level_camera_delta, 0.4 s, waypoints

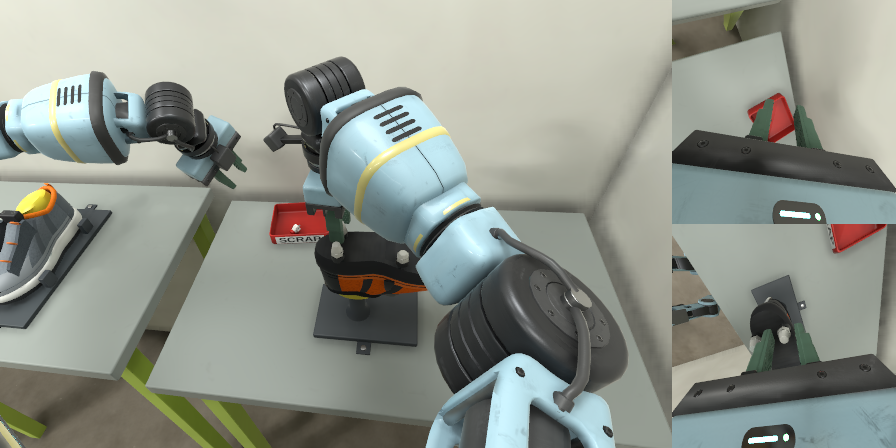R -31 425 407, 0 100 0, 26 0 97, 30. L -246 485 621, 16 91 39, 54 -41 73, 30. Base. Camera 638, -6 72 69, 100 9 0

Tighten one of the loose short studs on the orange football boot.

R500483500500449500500
